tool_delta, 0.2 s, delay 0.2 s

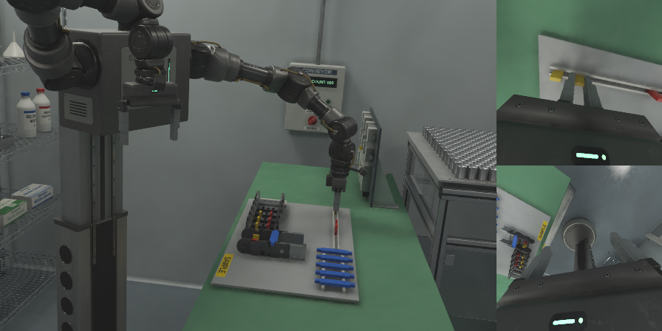R -204 278 1242, 1 100 0, -81 0 -58, 110. L 355 647 1923, 0 100 0, -14 0 -99, 17. Base. Camera 687, 2 26 97, 100 -6 0

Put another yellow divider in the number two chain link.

R500500500 L500500461500500500483
